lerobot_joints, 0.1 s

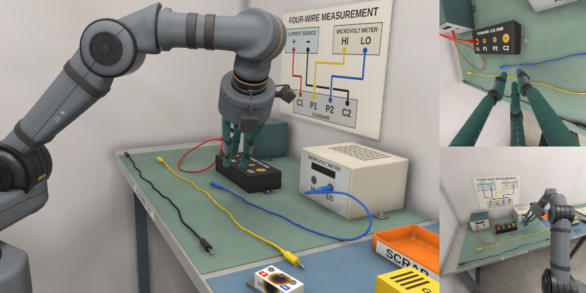R joints -17 78 37 57 -6 115 75, 540 -226 103, 41 37 -84, 17 -93 -32, 27. Torso joints 555. Base. Camera -175 -633 333, 82 51 -24, 53 -85 0
{"j1.pos": -16.9, "j2.pos": 77.9, "j3.pos": 36.5, "j4.pos": 57.2, "j5.pos": -6.1, "j6.pos": 115.2, "j7.pos": 75.0, "grip.pos": 21, "t1.pos": 554.7, "forward.pos": 0.0, "left.pos": 0.0, "turn_left.pos": 0.0}

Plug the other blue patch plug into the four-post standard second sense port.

{"j1.pos": -10.1, "j2.pos": 68.9, "j3.pos": 41.0, "j4.pos": 56.3, "j5.pos": -7.2, "j6.pos": 122.2, "j7.pos": 60.6, "grip.pos": 21, "t1.pos": 554.7, "forward.pos": 0.0, "left.pos": 0.0, "turn_left.pos": 0.0}
